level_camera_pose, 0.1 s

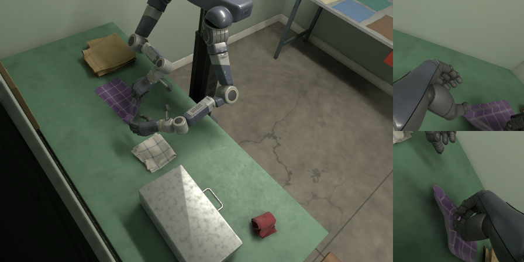R -193 1142 1039, -25 94 23, -76 -4 -65, 0, tips 16 47 121, 22 60 125, 4 53 123, -13 52 122, -27 54 110. L -189 1119 870, -62 37 69, 75 0 67, 40, tips 15 -19 124, 21 -75 125, 4 -74 126, -13 -74 122, -28 -77 109. Base. Camera 2041, 8 80 59, 100 -10 0
R452785510475594523424496435000t500500500i500500500m500500500r500500500l500500500 L453780467438537569575500567040t500500500i500500500m500500500r500500500l500500500 B500500500

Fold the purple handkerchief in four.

R450781511478595522423497436000t500503499i499492497 Li500501500
